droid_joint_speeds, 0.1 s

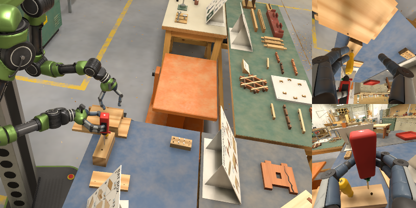R joints -42 -41 120 -103 -17 -156, 396 -136 1033, 95 -26 -18, -27 -96 -4, 36, tips 0 -25 144, 12 27 146, -12 28 146. L joints -21 -16 125 -10 -62 -139, 431 64 982, 14 -33 -93, 98 21 7, 68, tips 0 43 146, 12 -42 146, -12 -42 147. Torso joints 737. Base. Camera 454 -1262 2108, 13 76 -64, 99 -9 9

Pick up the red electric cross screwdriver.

[0.18, 0.45, -0.04, 0.13, -0.04, 0.27, 0.83, 0.000, 0.000, 0.000, 0.000, 0.000, 0.000, 0.000, 0.000, 0.000, 0.00, 0.00, 0.00, 0.00, 0.00, 0.00, 0.46, 0.000, 0.000, 0.000, 0.000, 0.000, 0.000, 0.000, 0.000, 0.000, 0.000, 0.000, 0.000, 0.00]
